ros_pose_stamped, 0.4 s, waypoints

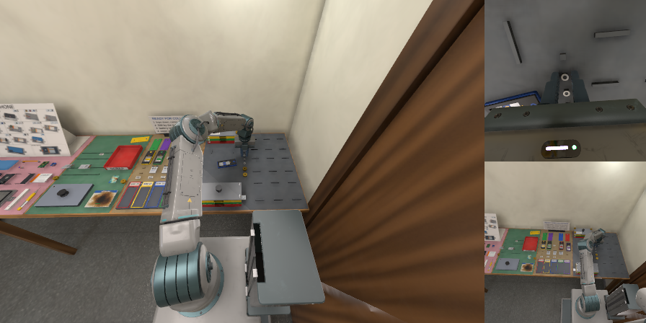R -105 -618 18, 1 0 -100, -100 0 -1, 18. Base. Head -91 47. Camera -78 70 703, -1 -68 -74, -100 2 0
pose: {position: {x: -0.1051, y: -0.6184, z: 0.0176}, orientation: {x: -0.708, y: 0.706, z: -0.003, w: 0.001}}
gripper: {position: 0.0185}
base: {forward: 0.0000, left: 0.0000, turn_left: 0.000}
head: {pan: -1.591, tilt: 0.827}

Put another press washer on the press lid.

pose: {position: {x: -0.1042, y: -0.6176, z: 0.0284}, orientation: {x: -0.708, y: 0.706, z: -0.003, w: 0.001}}
gripper: {position: 0.0081}
head: {pan: -1.590, tilt: 0.827}
